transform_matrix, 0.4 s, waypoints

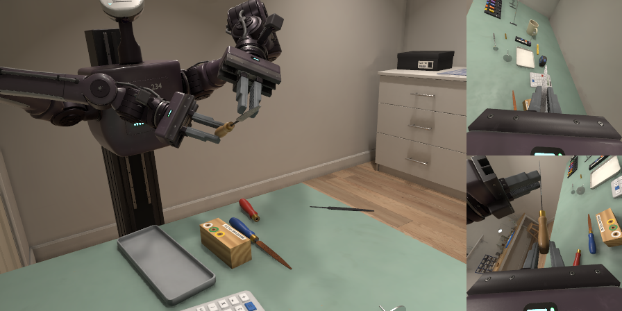R 564 -43 197, 81 51 -28, 18 -68 -71, 21. L 704 -67 270, 60 -58 -54, -40 -81 43, 11. Camera 1190 -463 394, -77 56 -32, 61 79 -7
right matrix: 0.552 0.178 0.815 0.564 -0.533 -0.677 0.508 -0.043 0.642 -0.715 -0.278 0.197; gripper: 0.021
left matrix: 0.689 -0.400 0.604 0.704 0.040 -0.812 -0.583 -0.067 0.723 0.426 -0.544 0.270; gripper: 0.011

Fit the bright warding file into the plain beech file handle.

right matrix: 0.551 0.178 0.815 0.564 -0.533 -0.676 0.508 -0.043 0.642 -0.715 -0.278 0.197; gripper: 0.000
left matrix: 0.690 -0.400 0.603 0.700 0.040 -0.811 -0.583 -0.066 0.723 0.426 -0.544 0.268; gripper: 0.008
